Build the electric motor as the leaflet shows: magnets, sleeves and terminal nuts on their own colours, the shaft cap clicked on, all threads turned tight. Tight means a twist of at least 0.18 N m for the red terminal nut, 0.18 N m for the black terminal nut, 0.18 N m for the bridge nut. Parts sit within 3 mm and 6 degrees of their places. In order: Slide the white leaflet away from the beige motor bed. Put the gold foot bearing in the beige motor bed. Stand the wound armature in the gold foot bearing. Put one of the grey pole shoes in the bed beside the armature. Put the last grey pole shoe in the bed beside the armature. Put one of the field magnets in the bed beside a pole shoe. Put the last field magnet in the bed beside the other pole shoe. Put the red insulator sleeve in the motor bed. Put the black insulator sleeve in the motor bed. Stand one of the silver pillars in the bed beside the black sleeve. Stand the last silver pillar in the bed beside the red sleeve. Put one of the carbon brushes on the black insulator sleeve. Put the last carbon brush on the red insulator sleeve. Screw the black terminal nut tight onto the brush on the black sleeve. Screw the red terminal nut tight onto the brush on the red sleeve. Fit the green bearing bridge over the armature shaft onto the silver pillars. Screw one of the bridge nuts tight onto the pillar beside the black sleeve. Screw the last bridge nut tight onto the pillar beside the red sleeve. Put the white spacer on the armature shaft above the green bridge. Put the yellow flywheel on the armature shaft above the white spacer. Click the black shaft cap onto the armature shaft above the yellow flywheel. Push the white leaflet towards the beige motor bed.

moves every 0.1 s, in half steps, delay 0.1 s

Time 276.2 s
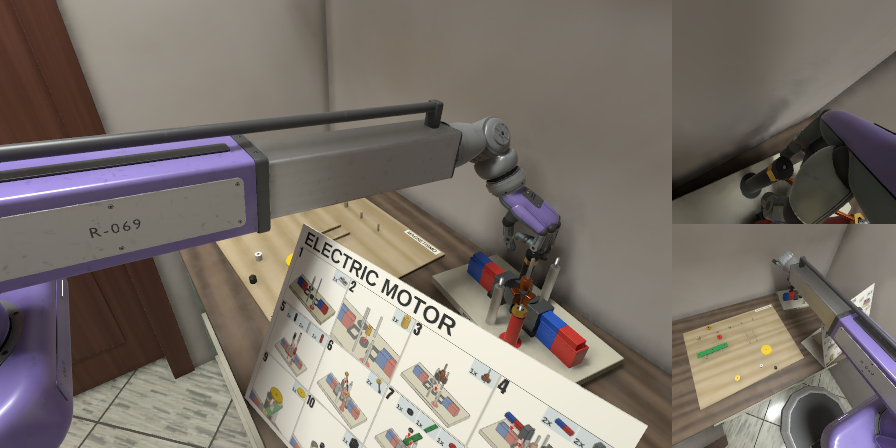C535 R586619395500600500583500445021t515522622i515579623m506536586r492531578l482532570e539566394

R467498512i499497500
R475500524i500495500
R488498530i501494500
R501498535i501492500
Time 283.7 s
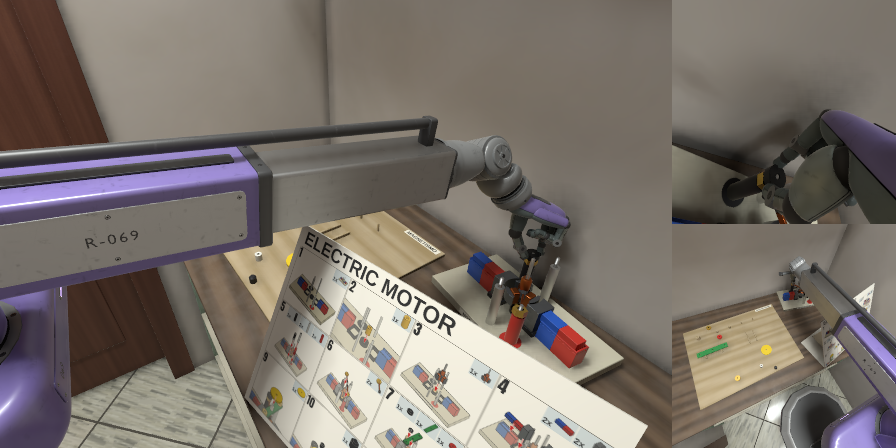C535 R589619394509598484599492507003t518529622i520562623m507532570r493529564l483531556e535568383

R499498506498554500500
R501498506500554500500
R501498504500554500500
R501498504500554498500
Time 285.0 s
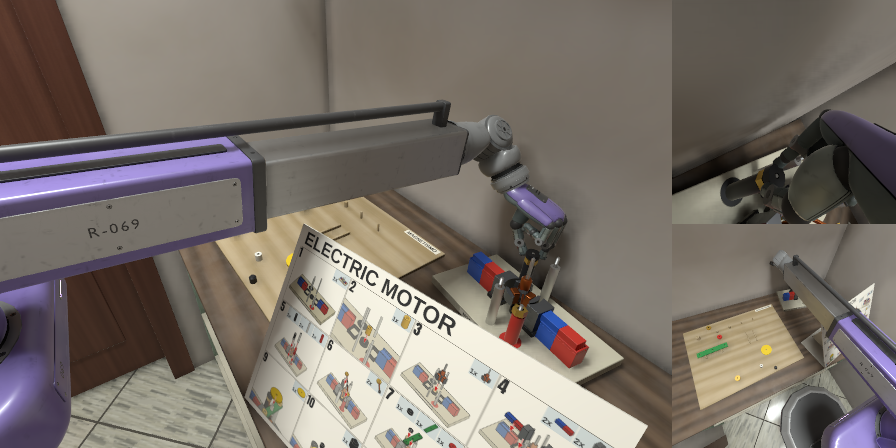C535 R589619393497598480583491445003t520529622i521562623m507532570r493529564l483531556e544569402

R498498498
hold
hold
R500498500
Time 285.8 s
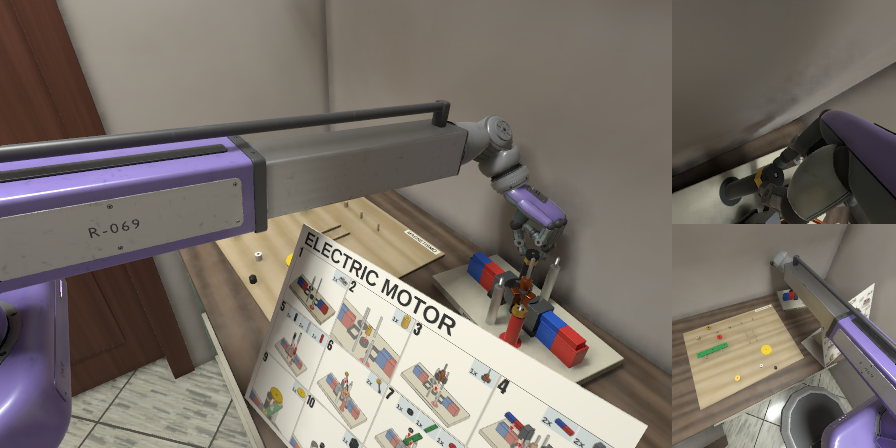C535 R589619393497598480583491445003t522529622i521562623m507532570r493529564l483531556e544569402

R500498500t504527488
R502498502t502514496i498488497
R503498507t501500500i500501500r500500499
Rt501500500r500500501
Rt502500499i501501500r499500500
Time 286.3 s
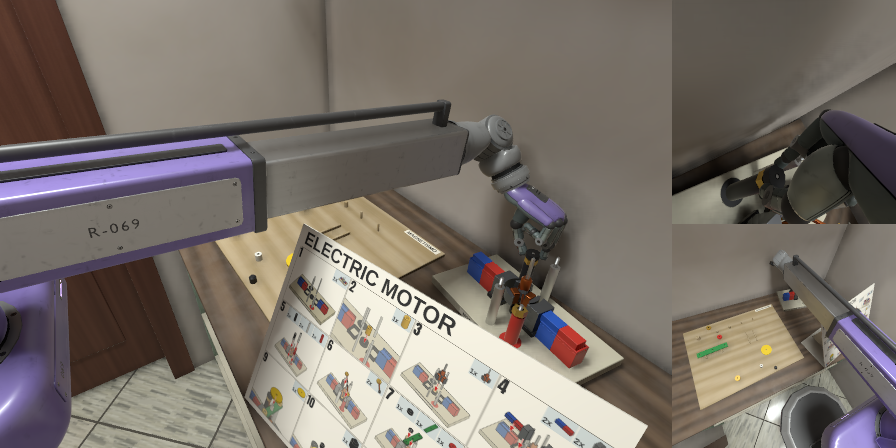C535 R589619394497598480583492445005t521528623i520564623m507532570r493529564l483531556e544569402

R500498500t501500499i501500500r500500499
Rt500499499i500501500r500500499
Rt499495500i500505501m500500502r500500501l500500501
Rt497493500i499509500m500502508r499501507l500500506
Rt495496500i496507500m499503510r499501506l500499507
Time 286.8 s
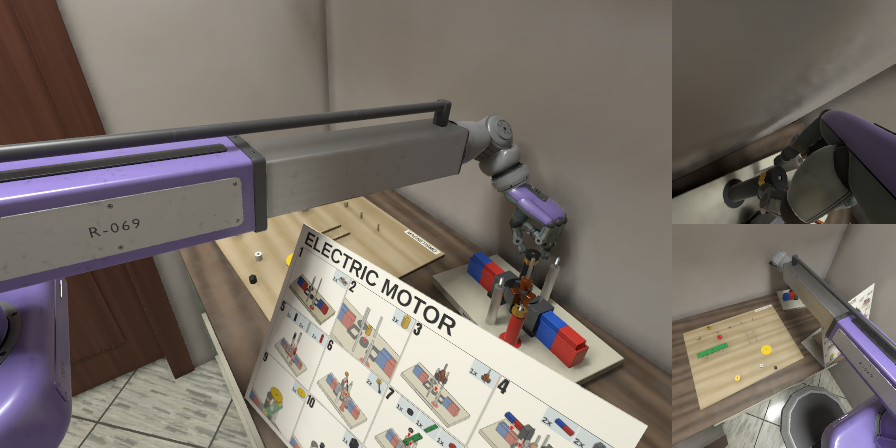C535 R589619394497598480583491445008t522526622i520566623m507532570r493529565l483531557e544569403

Rt495499500m499502509l499501508
Ri497500499m500502508r500501503l500501505
R498498498502478500500i498500499m500502507r500501503
R496498497502442500500t499500500i499500500m500501505r500501503l500501502
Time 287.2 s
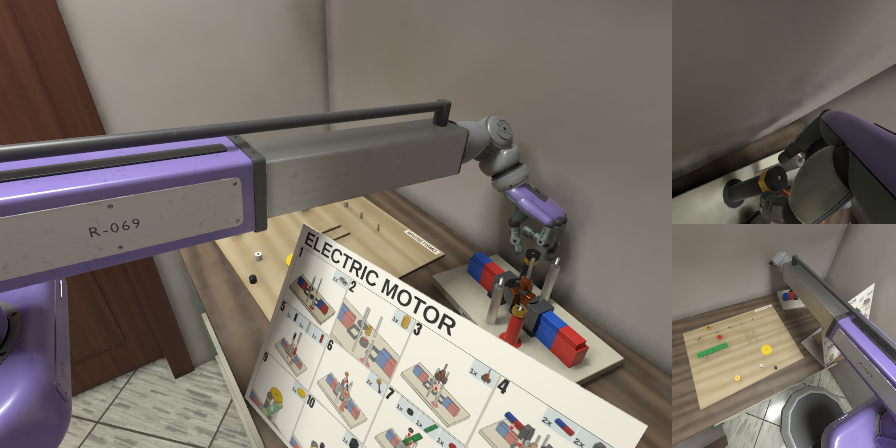C535 R589619394497598480583491445017t516522622i517573623m506535582r492530572l482531565e544569403

R494498497502410498500i499500500r499501503l500501502
R494498497502396498500m500500501r499501503l500501502
R494498497502392498500l500501502
R495498495502394498500l500501502
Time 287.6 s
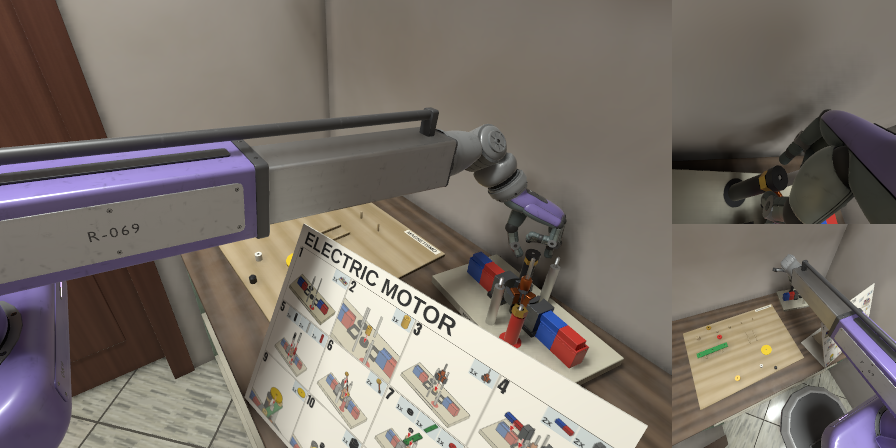C535 R589619395506598482599492490017t516522622i515572623m506536586r491531576l482532567e537568390

R495498495502394498500r500500501
R497498493502394498500
R500496492504394499500l500500501
R500496492504392499500
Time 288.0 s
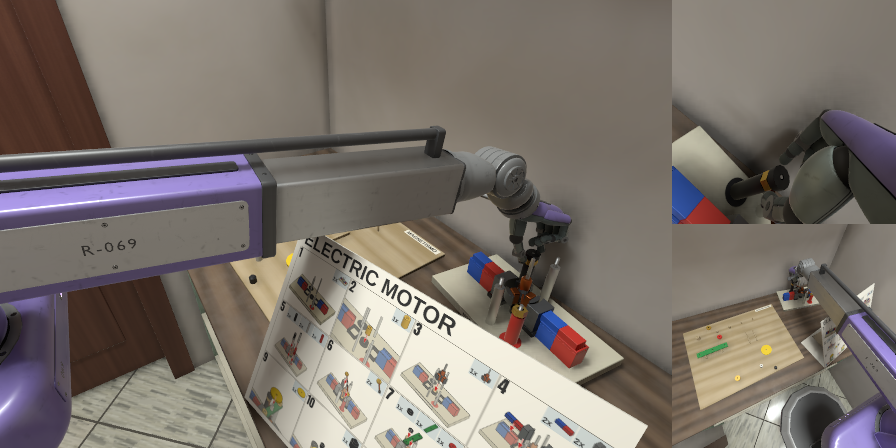C535 R589620395516598489583493556017t515522622i515572623m506536586r491532578l482533569e537568371

R499496494504392499500t500503500i500499500l500500502
R501496496504392501500t500505500i500498500
R501496496504414501500
R501498496504450501500t499504500i500497500
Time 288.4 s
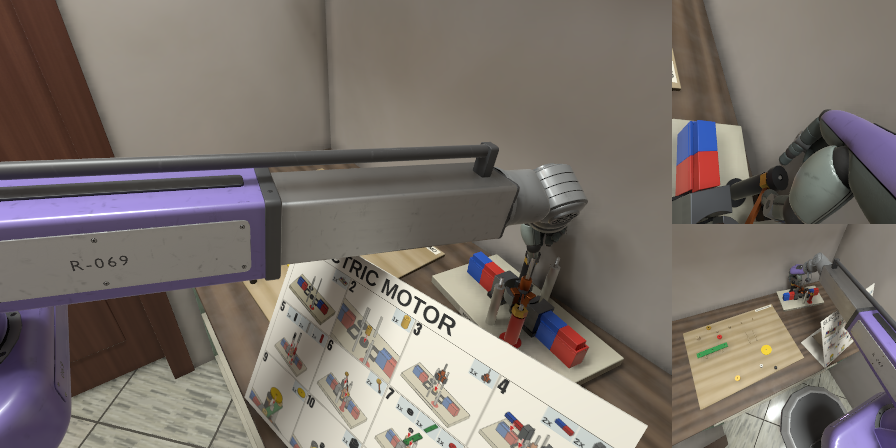C535 R589619394519598503527492596014t516525622i515571623m506536586r491532579l482532570e551568358

R498498498t499500500
Rt500498500i500497500
Rt500498500i500497500
Ri500497500
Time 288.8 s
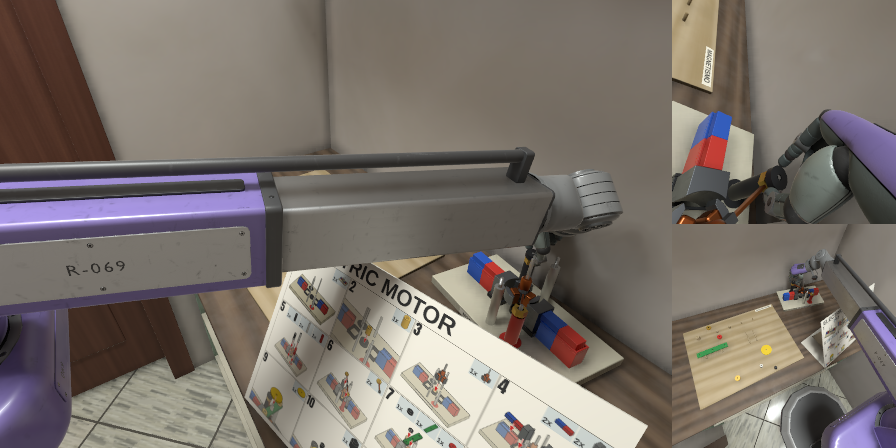C535 R589619394518598508506491599011t515526622i515568623m506536586r491532579l482532570e558569355

Ri500496499
Ri501495499
Rt500501500i500501500
Rt501508498i501495499m500500499r500499498l501500499
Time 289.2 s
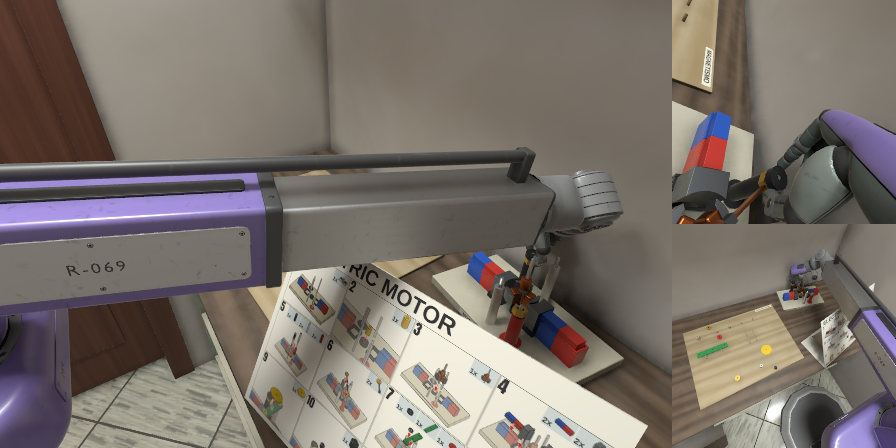C535 R589619394518598508506491599011t515525622i515565622m506536587r491532579l482532570e558569355

Rt501517495i502485497m500499496r501499496l501499496
Rt502518494i503482495m500498496l502499496
Rm500498496r500499496l502499496
Rt502519494i502481494m500498496r500499496l501499496
R498496498i502481494m500499496r500499496l501499496
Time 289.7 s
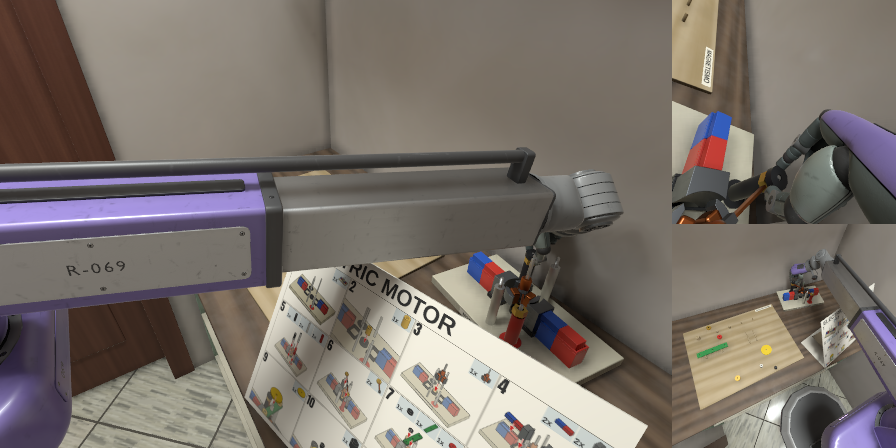C535 R589619394518598508506491599005t515528621i516563622m506534582r492530575l483531565e558569355

Rt503520493i503480494m500499496r500499496l501499496
Rt504523492i504478493m500499496r500499496l501500496
Rt504525490i504475491m500499496r500499496
Rt504525490i504474491m500499496r500499496l500500498
